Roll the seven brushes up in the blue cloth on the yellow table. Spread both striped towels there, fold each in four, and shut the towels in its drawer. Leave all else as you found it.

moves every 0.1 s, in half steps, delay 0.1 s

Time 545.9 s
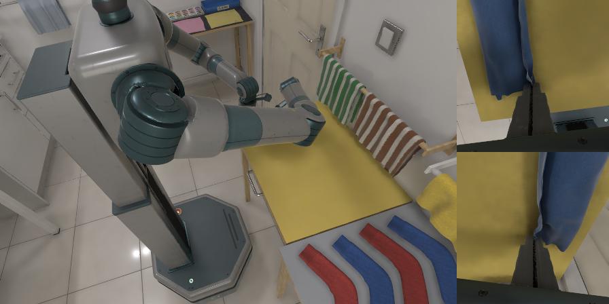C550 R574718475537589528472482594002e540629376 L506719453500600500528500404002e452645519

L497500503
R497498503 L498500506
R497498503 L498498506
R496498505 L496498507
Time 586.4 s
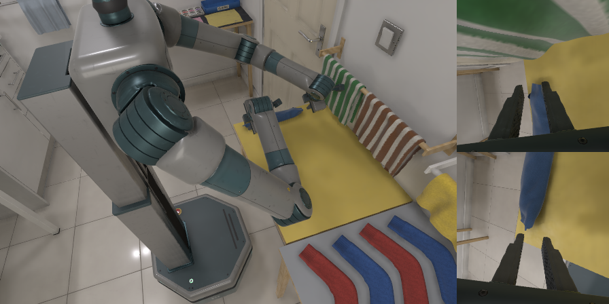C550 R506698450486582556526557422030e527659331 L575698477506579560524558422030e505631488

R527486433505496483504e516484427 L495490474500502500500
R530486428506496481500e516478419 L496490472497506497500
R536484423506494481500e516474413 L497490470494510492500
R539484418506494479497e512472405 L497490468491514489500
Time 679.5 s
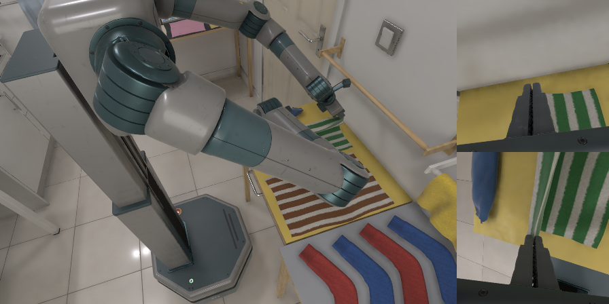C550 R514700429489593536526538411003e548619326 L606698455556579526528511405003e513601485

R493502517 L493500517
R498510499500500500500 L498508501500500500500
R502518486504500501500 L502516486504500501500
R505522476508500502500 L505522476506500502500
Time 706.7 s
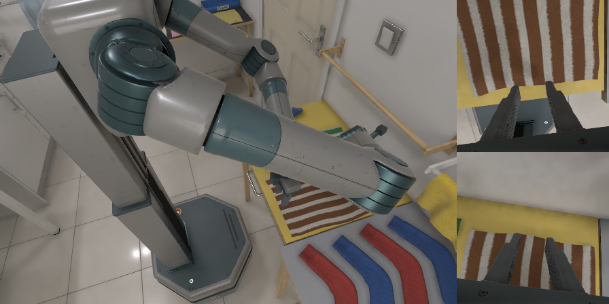C550 R618707389551584516529501404041e557602313 L530708362500600501529501404042e515614441

hold
R500508500498500501500 L499510502
R504520499 L499524502
R506536500 L498540501
R509544498 L498548501
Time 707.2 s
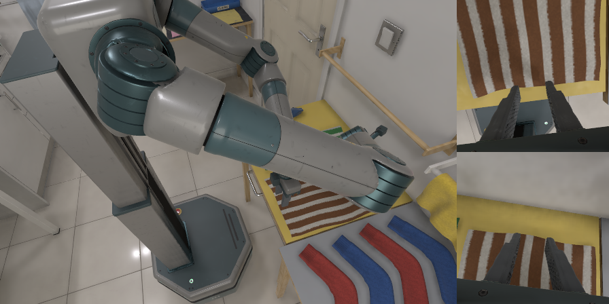C550 R619710388551585515529500404041e556603315 L530711362500600501528501404042e514615441

R508544500 L498550501
R509538498 L498544501499498498500
R504526499 L498530501
hold
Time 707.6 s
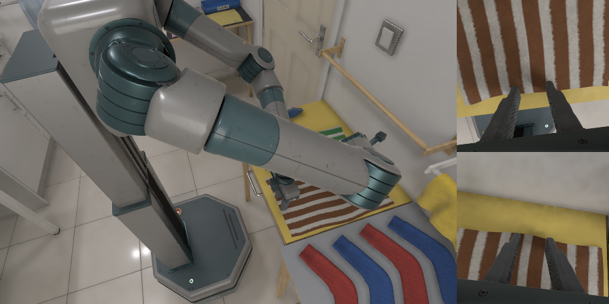C550 R620716388551585515529500404041e555607317 L530717362500600501529501404042e512618439

hold
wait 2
R498498501
R498500501 L498502501
R499504502 L496504501
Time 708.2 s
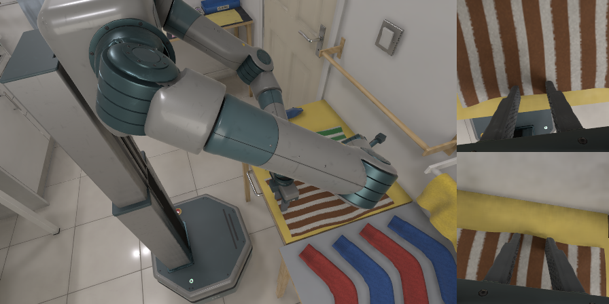C550 R621717388551585515529500404041e554608319 L530719362501600500529500404042e511620439

R499506502 L496506501
R499508502 L494506498
R499508502 L496508499
R499508502500500500495 L494510500500500500493
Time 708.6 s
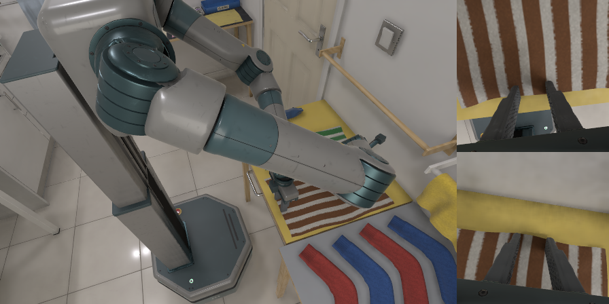C550 R621718388551585515529500404041e554608319 L530720362501600500529500404042e511620439

R499510502
R498508501
R498506499498500501500 L497508503
R498506499498500501494 L497506503499500502495
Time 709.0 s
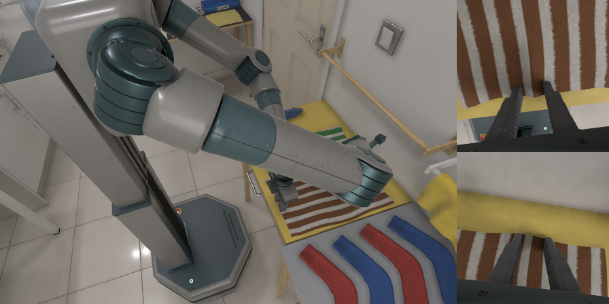C550 R621718388551585515529500404036e553609320 L530720362501600500529500404036e511620438

hold
R496506499498500499495 L497506503500500500495
hold
R496506499500500500494 L499506504500500500494
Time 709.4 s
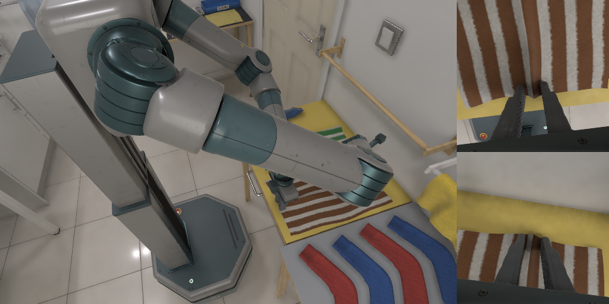C550 R621718389551585515529500404026e554609320 L530720362501600500529500404026e511620438

hold
R496506499499500502495 L499506504500500500494
hold
R496506499498500501495 L499506502502500501495
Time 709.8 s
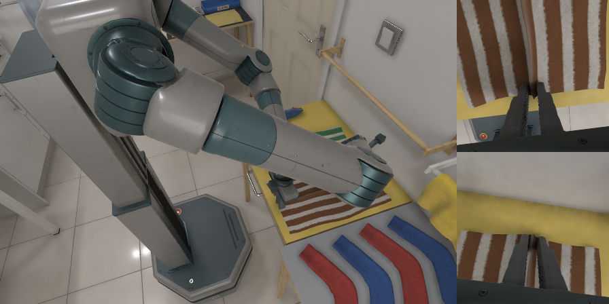C550 R621718389551585515529500404015e554609320 L530720362501600500529500404015e511620439

hold
R496506499498500501497 L498506501500500500497
L497506503500500500500
R496508499500500500495 L497506503500500500495
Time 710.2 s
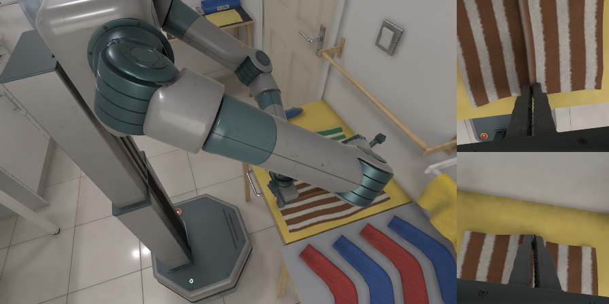C550 R621718389551585515529500404006e554609320 L530720362500600500529500404005e511620438

hold
R496506499
hold
hold
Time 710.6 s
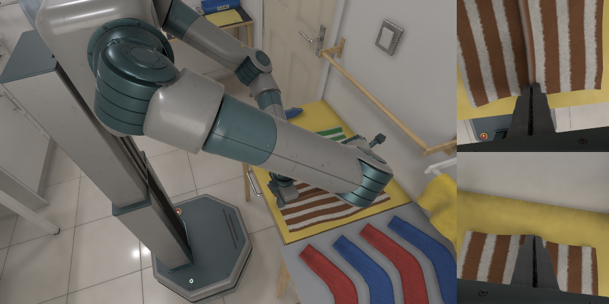C550 R621718389551585515529500404003e553609320 L530720362501600500529500404003e511620438

hold
R496498499 L499496504
R496488499498500499500 L499486504
R497474497499500498500 L499474502
R498460499502500494500 L498462499
R499450498502500492500 L497452497
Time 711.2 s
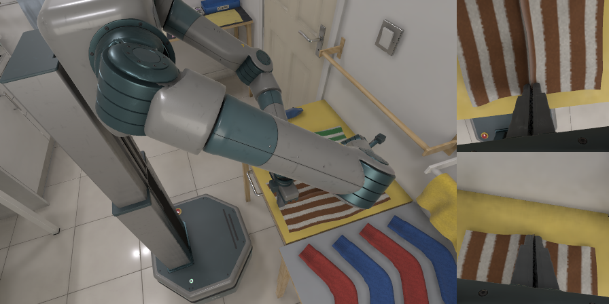C550 R621717388551585515529499404003e554608319 L530719362500600500529500404003e511620439

R497446497502500492500 L497448497
R499442496502500492500 L499444496
R500438492502500492500e509472469 L500440492e520470502
R503436490502500492500e510470467 L501438490e521466498
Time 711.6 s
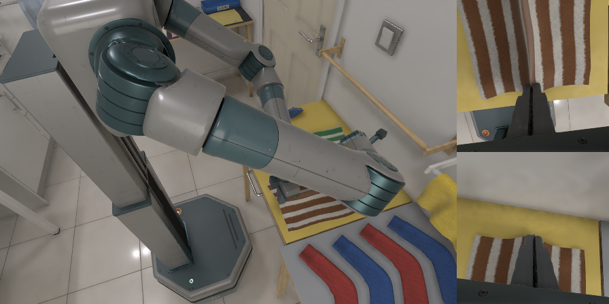C550 R621710388554583516529499404003e555606313 L530711361501600500529500404003e513617440

R502434488503500490500e510468467 L502436488
R502436488503500490500e506472466 L502436488
R502436486503500490500 L502438486
R502438486502500492500 L503440484
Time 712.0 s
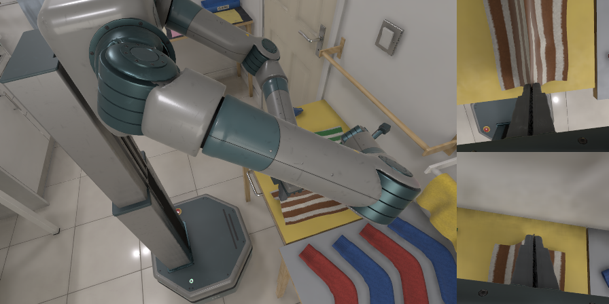C550 R622700386558580517529500404003e556601307 L531702360501600500529500404003e517612440

R502442486502500492500 L503444484
R502446486502500492500 L502448486
R502450486 L502454486
R502456488502500494500 L502460488
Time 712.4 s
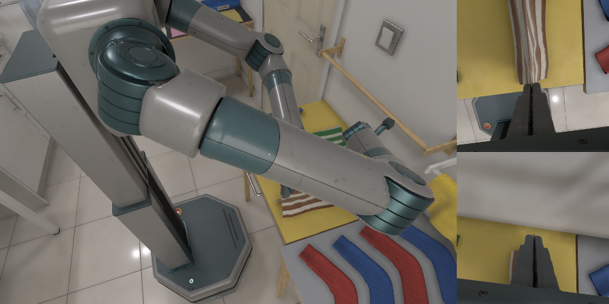C550 R622691383561577518529500404003e556597301 L532693357500600500529500404003e519608439

R501464490 L501466490499502502500
R500476494499500496500 L500476494
hold
L498494499500500500500
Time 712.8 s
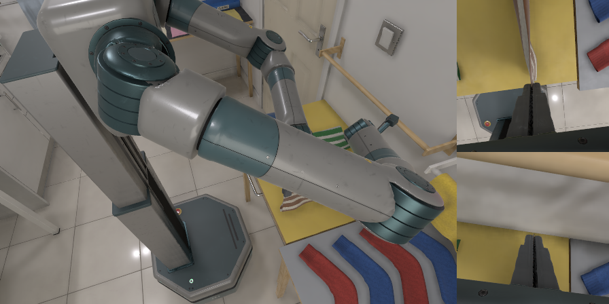C550 R623685381563575519529500404003e556595298 L532687355500600500528500404003e520605438

hold
hold
hold
hold
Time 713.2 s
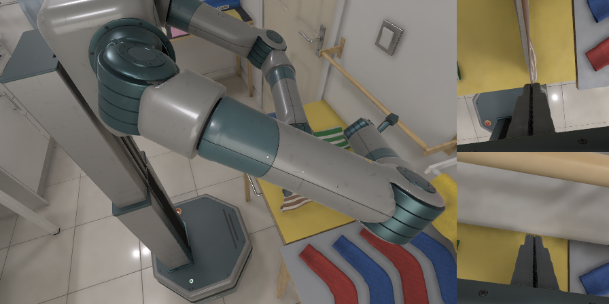C550 R623685381564575518529499404003e556595298 L532687355500600500528500404003e520605438

hold
hold
hold
hold
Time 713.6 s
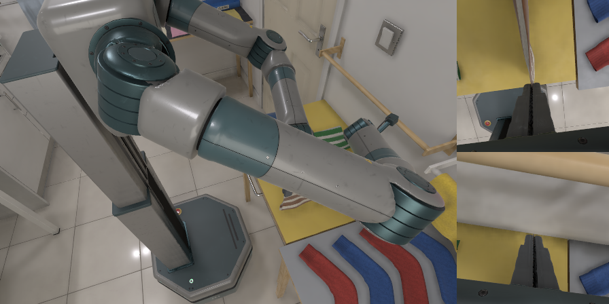C550 R623685381564575518529499404003e556595298 L532687355500600500528500404003e520605438

hold
hold
hold
hold
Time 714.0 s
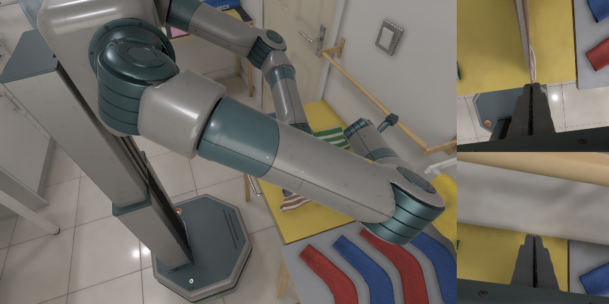C550 R623685381564575518529499404003e556595298 L532687355500600500528500404003e520605438

hold
hold
hold
hold
